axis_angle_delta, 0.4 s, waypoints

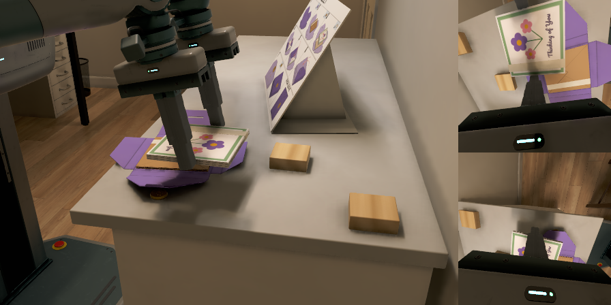R 620 -234 905, 21 0 -98, -98 -5 -21, 0. L 613 -70 904, 20 2 -98, -98 -4 -20, 0. Base. Camera 888 -812 1224, -29 85 -44, 95 32 -2

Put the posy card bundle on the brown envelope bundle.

right position: 0.0 0.2 0.0; rotation: 0.91 0.27 0.33 0.6; gripper: 0.0
left position: 0.0 -0.3 0.1; rotation: -0.95 -0.08 -0.31 0.5; gripper: 0.0
base: -0.9 0.0 0.8
